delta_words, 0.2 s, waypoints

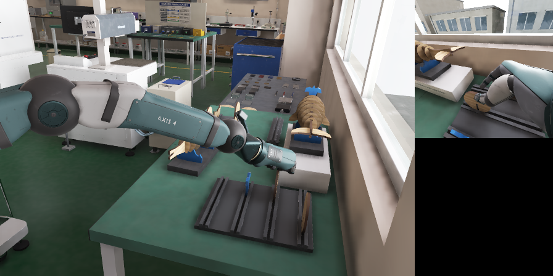R 207 415 775, 19 72 67, 96 0 -27, 7, tips 15 31 124, 16 63 125, 6 44 74. Base. Camera 541, 1 40 92, 100 -3 0

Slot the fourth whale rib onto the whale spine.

R down 16 tipaway 0 open 1t500500500i500500500m500500500 B500500500
